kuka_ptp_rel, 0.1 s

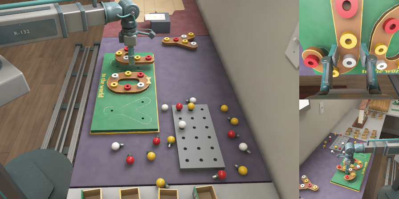R joints 22 88 55 55 0 -87 23, 578 -215 831, 1 0 -100, -71 -70 0, 41. Torso joints 593. Base. Camera -62 -899 1457, 54 49 -69, 67 -74 0

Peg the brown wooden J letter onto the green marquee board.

PTP_REL {A1 -0.15, A2 -0.30, A3 -1.6, A4 -1.5, A5 -0.02, A6 0.11, A7 0.34}
GRIP(31.7)
